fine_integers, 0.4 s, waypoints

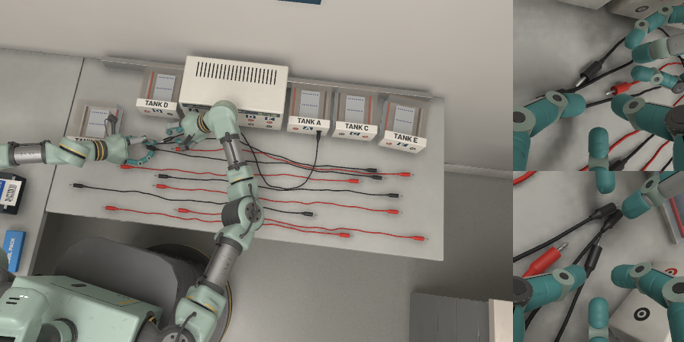R 591 41 52, -16 68 -72, 76 55 35, 25, tips 0 -21 147, 18 10 146, -18 10 147. L 527 109 51, 48 -59 -64, 40 -50 77, 26, tips 0 21 147, 18 -11 147, -18 -11 146. Base. Camera 256 -332 1242, 24 7 -97, 29 -96 0
59056,4077,5206,-10113,-23501,-8270,2501,0,-2055,14676,1787,1041,14629,-1755,1018,14656,52705,10908,5150,21632,7659,3586,2587,0,2072,14665,1810,-1059,14683,-1830,-1054,14628,0,0,0

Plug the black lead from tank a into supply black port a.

58637,6231,2580,-10199,-23398,-8365,2495,0,-2127,14659,1756,1031,14639,-1819,1028,14731,54761,8472,3027,21634,7661,3584,2633,0,2106,14675,1877,-1076,14609,-1899,-1098,14633,1,3,0
